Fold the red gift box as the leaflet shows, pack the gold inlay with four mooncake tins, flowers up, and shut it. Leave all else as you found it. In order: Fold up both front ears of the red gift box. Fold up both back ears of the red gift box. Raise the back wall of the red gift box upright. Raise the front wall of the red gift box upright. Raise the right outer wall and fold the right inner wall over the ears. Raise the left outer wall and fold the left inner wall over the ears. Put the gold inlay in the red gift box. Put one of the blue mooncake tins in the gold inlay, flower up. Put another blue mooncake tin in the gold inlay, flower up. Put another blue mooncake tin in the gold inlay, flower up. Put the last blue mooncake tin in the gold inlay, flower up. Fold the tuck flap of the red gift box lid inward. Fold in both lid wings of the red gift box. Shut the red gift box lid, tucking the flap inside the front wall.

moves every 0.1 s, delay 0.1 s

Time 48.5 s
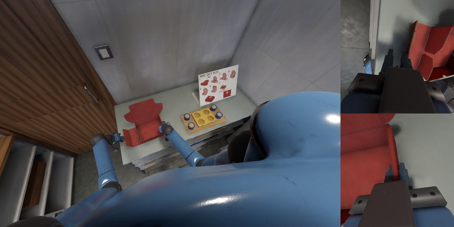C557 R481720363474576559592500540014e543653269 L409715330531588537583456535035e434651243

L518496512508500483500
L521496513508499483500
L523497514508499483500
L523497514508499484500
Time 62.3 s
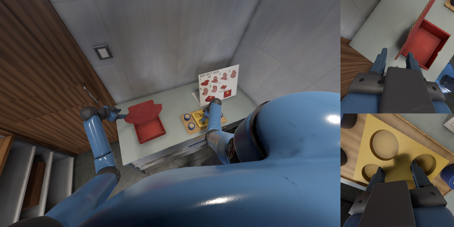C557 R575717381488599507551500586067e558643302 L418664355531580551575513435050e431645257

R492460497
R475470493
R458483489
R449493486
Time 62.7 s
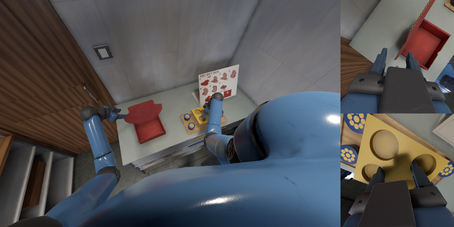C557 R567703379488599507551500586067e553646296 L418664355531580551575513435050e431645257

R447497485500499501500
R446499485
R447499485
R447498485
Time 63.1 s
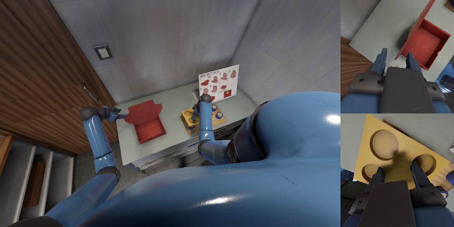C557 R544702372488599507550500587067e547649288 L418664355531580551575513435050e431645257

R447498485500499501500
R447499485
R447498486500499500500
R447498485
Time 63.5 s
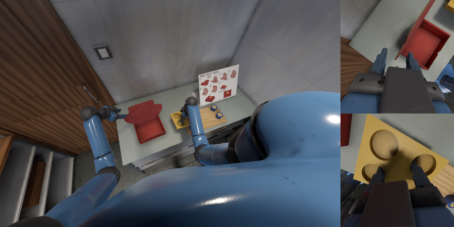C557 R521701366488599507549500587067e542650283 L418664355531580551575513435050e431645257

R447498485
R447498486500499501500
R447498486
R447499486
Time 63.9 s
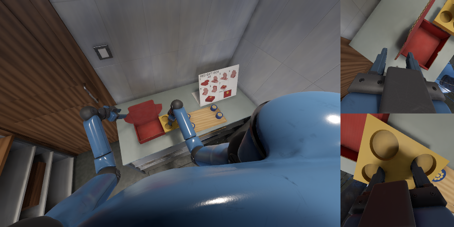C557 R497700359488599507548499588067e537650283 L418664355531580551575513435050e431645257

R447499486499499501500
R448499486
R452501487
R458504490
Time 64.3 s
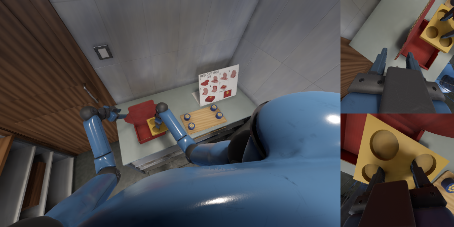C557 R474700353488599506548500588067e528648286 L418664355531580551575513435050e431645257

R464507493
R470509495
R476509496
R486505498
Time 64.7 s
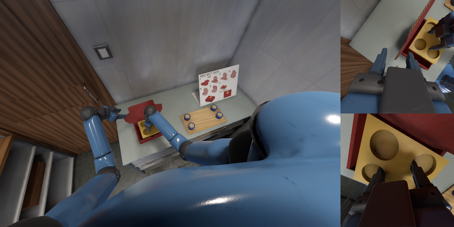C557 R459704349488599506548500588067e521645289 L418664355531580551575513435050e431645257

hold
hold
R501499500
hold
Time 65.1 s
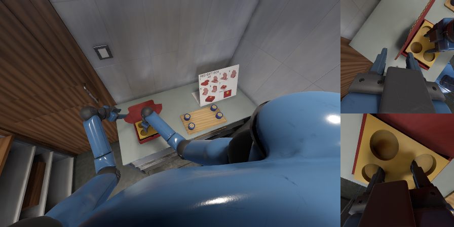C557 R457705349488599506548500588067e521645289 L418664355531580551575513435050e431645257

hold
hold
R500499500
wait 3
R500509500
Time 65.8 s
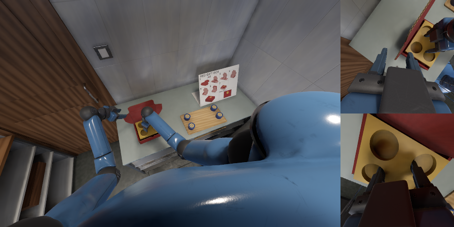C557 R457704349488599506548500588067e521645289 L418664355531580551575513435050e431645257

R500519501
R500524502
R500526502
R501524501501500500500
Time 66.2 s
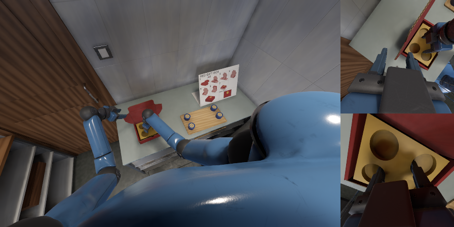C557 R457715350488599506548501588067e520645290 L418664355531580551575513435050e431645257

R501519501
R500514500
R500510500500500500512
R500505500
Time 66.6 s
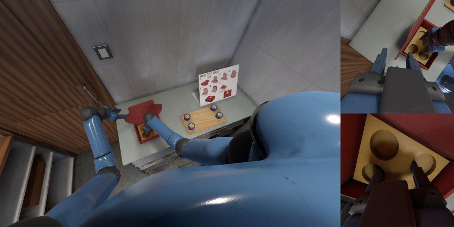C557 R457722350488599507548500588068e519644291 L418664355531580551575513435050e431645257

hold
hold
hold
hold
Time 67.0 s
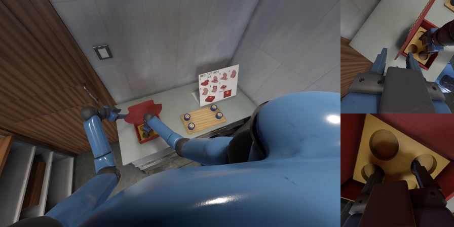C557 R457722350488599507548500588079e519644291 L418664355531580551575513435050e431645257

hold
hold
R500488499
R500474500
R500461500
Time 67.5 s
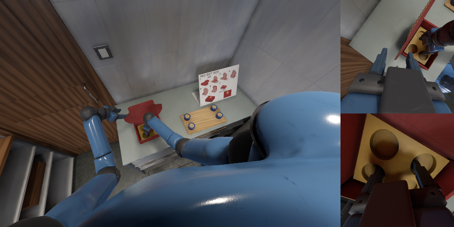C557 R457718350488599507548500588079e520645290 L418664355531580551575513435050e431645257

R503454501500501500500
R517463506501504501500
R533478512502508502496
R544492516502510502500
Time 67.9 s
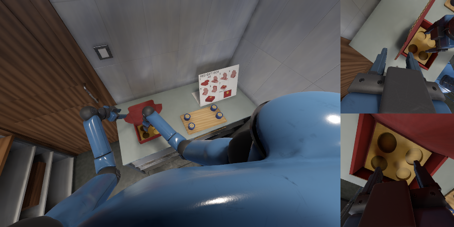C557 R462702352487599509551499586079e525647288 L418664355531580551575513435050e431645257

R548501518503511503500
R549504519503511503500
R549504518503511502500
R549504518504512502500
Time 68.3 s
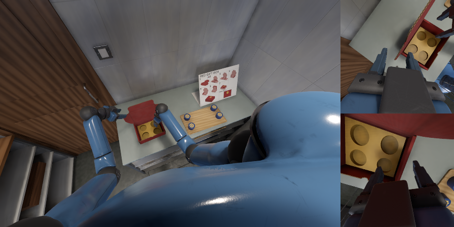C557 R483702360484598515565499576075e535650283 L418664355531580551575513435050e431645257

R549504518504512503500
R549504518504511503500
R549503519503511502500
R549504518503512502500
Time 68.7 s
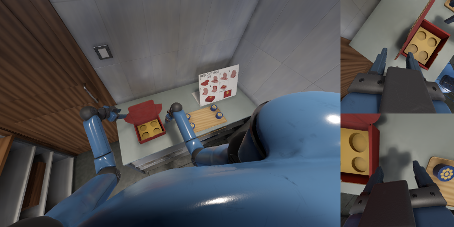C557 R505704368483596523577498564075e541651279 L418664355531580551575513435050e431645257

R549504518504512503500
R549504518504512503500
R548503518503511502500
R539502515503509502500
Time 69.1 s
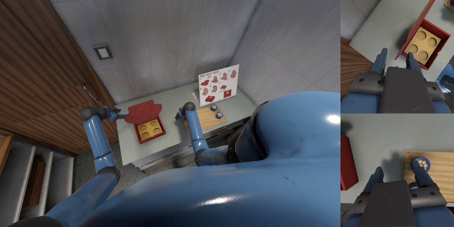C557 R526705376483594531587500549075e545651279 L418664355531580551575513435050e431645257

R529502511502507501500
R516501506501504500500
hold
hold
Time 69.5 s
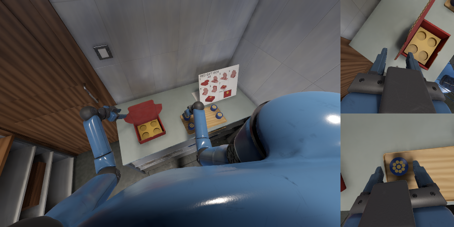C557 R537706381484593534591500541075e546651281 L418664355531580551575513435050e431645257

hold
hold
R500511499
R501522499
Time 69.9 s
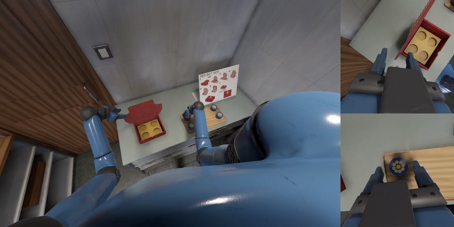C557 R537706381485593534591500541075e546651281 L418664355531580551575513435050e431646257

R501524500
R500521500500500500476
R500513500
R500505500
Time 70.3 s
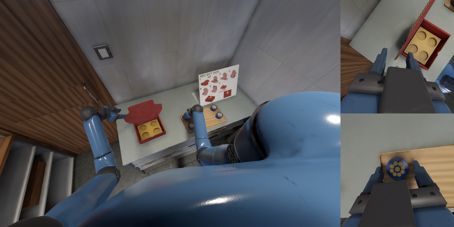C557 R537717380485593534591500541075e546651281 L418664355531580551575513435050e431645257

R500501500
hold
hold
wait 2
R500488499
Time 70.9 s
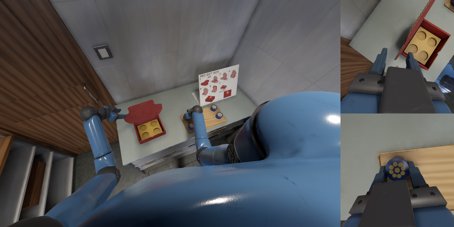C557 R537717381485593534591500541055e546651281 L418664355531580551575513435050e431645257

R499474499
R495462499
R488458496
R472471492
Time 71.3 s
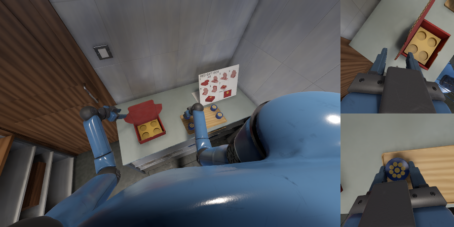C557 R535705380485593534591500541055e546651279 L418664355531580551575513435050e431645257

R457487489
R450496487
R449498486
R450498485
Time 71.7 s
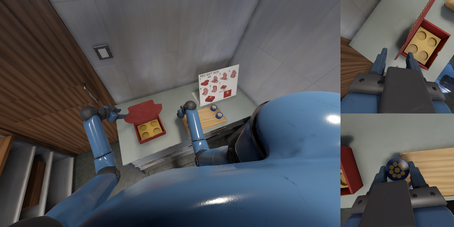C557 R517699375485593534591499541055e543652277 L418664355531580551575513435050e431645257

R450498486
R450498486
R450498486
R450498486
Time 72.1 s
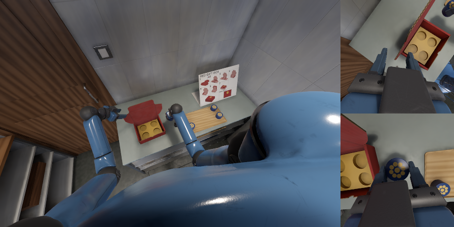C557 R495698368485593534591499541055e538651278 L418664355531580551575513435050e431645257

R450498486
R450498486
R450498486
R450498486
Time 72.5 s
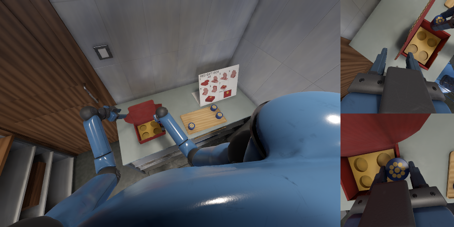C557 R472698362485593534591499541055e531650281 L418664355531580551575513435050e431645257

R451498486
R451498486
R453501487
R465513490
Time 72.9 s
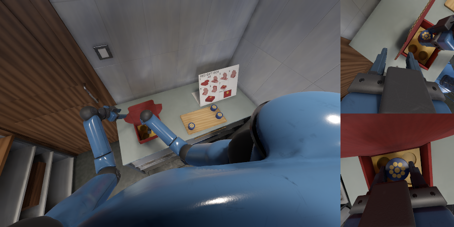C557 R451698356485593534591499541055e519646285 L418664355531580551575513435050e431645257

R480525494
R492528497
R499525499
R501514500
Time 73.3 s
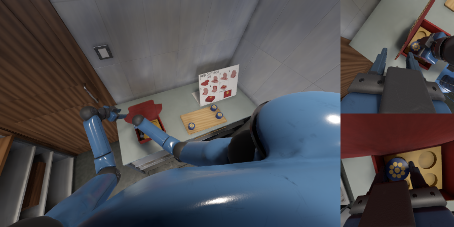C557 R443708353485593534591500541055e515644286 L418664355531580551575513435050e431645257

R501504500
hold
hold
R500507500
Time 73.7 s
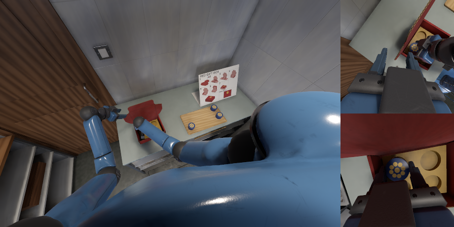C557 R443711354485593534591500541055e515644286 L418664355531580551575513435050e431645257

R500514501
R500515501
R500514500500500500511
R500508499
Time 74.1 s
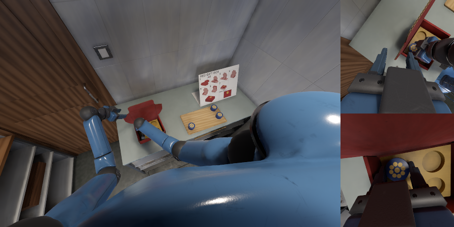C557 R443716354485593534591500541055e514643288 L418664355531580551575513435050e431645257

hold
hold
hold
hold
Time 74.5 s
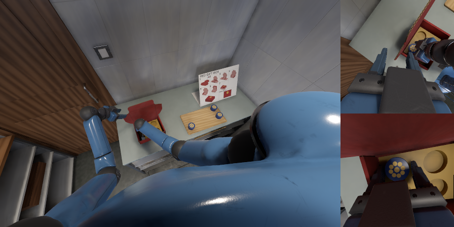C557 R442717354485593534591500541066e514643288 L418664355531580551575513435050e431645257

R501488500
R501475500
R505462500
R513459500
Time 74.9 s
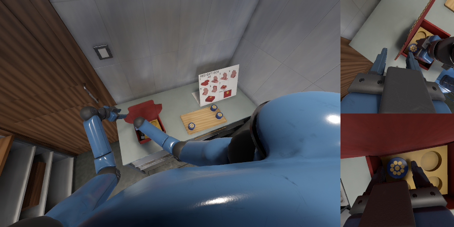C557 R444707354485593534591500541066e516645286 L418665355531580551575513435050e431645257

R529473501
R545492501500500500509
R553501502
R554503502
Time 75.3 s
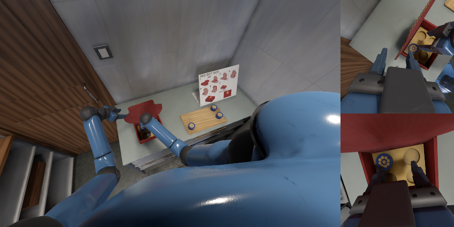C557 R461701354484593534591500541066e528649280 L418664355531580551575513435050e431645257

R553504502
R552504502
R552503501
R552503501
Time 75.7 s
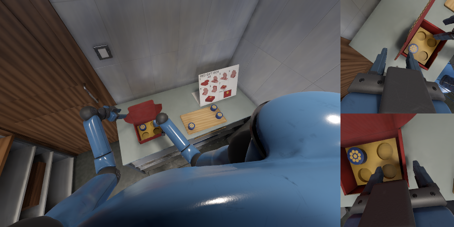C557 R484702355484593534591500541075e541652271 L418664355531580551575513435050e431645257

R553503502
R553503502
R552503502
R552503502
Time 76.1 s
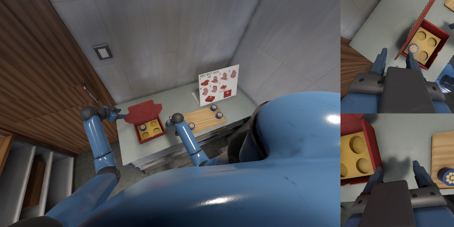C557 R507704356484593534591501541075e547653262 L418664355531580551575513435050e431645257

R552504502
R552504502
R552503502
R551503501
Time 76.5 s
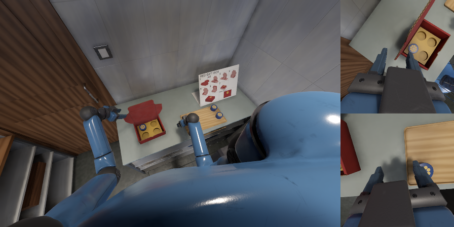C557 R530705357484593534591500541075e547652258 L418664355531580551575513435050e431645257

R543503501
R531502501
R517501501
R505500501
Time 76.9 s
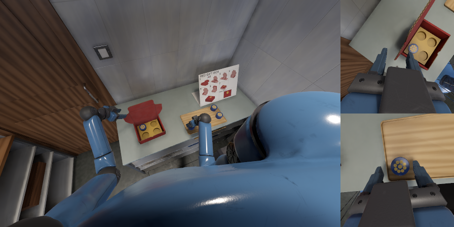C557 R544706357484593534591500541075e545652258 L418664355531580551575513435050e431645257

hold
hold
R500511500
R500522500
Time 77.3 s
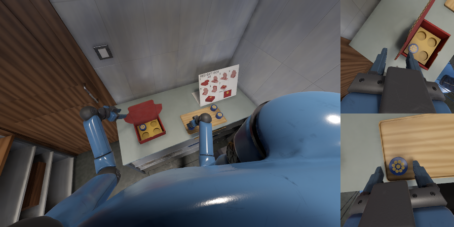C557 R545708358485593534591500541075e546652258 L418664355531580551575513435050e431646257

R500524500
R500521500500500500476
R500514500
R500505500
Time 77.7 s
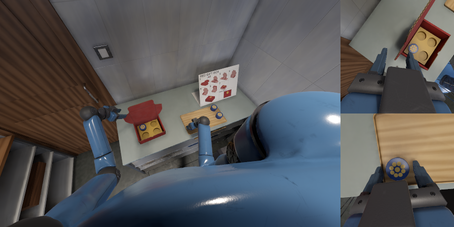C557 R544717358484593534591500541072e546653259 L418664355531580551575513435050e431645257

R500501500
hold
hold
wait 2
R500488500
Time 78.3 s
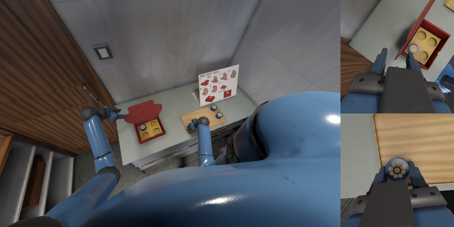C557 R544717358484593534591500541056e546653259 L418664355531580551575513435050e431645257

R499474499
R495463498
R488459497
R473470494
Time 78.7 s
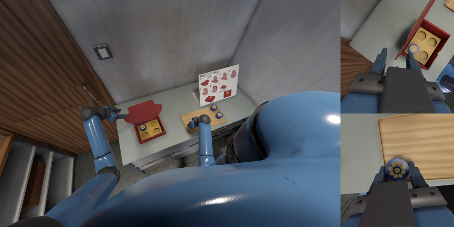C557 R543705357485593534591500541056e546652257 L418664355531580551575513435050e431645257

R458486491
R450496490
R449498490
R449498489
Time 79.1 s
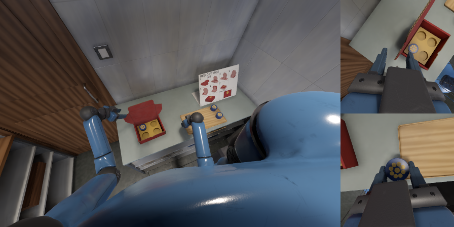C557 R525699353485593534591499541056e548652255 L418664355531580551575513435050e431645257

R449499489
R449499489
R450498489
R449498490
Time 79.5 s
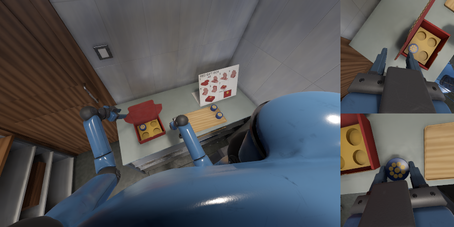C557 R502698348485593534591499541056e549652259 L418664355531580551575513435050e431645257

R449499490
R449498489
R450498489
R450498489
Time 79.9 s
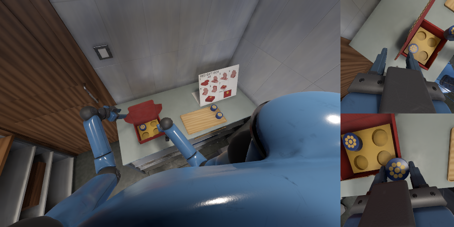C557 R480698344485593535591499541056e542652267 L418664355531580551575513435050e431645257

R450498489
R450499489
R453502490
R466513493
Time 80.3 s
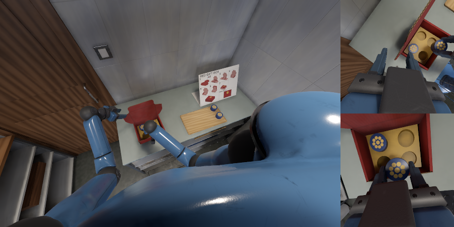C557 R458698339485593534591499541056e530651274 L418664355531580551575513435050e431645257

R480525496
R492529498
R499524499
R502514499
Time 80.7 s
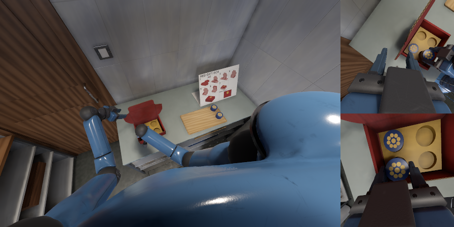C557 R450708337485593534591500541056e527650275 L418664355531580551575513435050e431645257

hold
hold
hold
R500507500
